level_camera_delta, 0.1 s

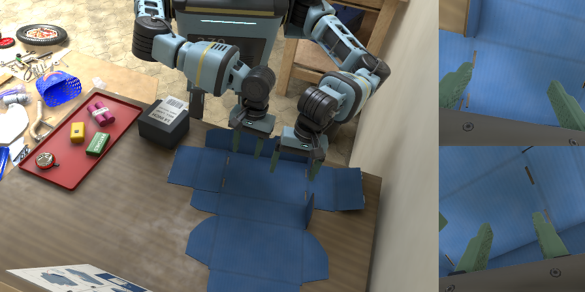R 115 801 726, -5 99 -15, -92 1 39, 50. L 233 805 660, -12 98 -16, -98 -9 16, 94. Base. Camera 906, 4 73 68, 100 -5 0

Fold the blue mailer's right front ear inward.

R488498532502532498495 L490527528499500492510
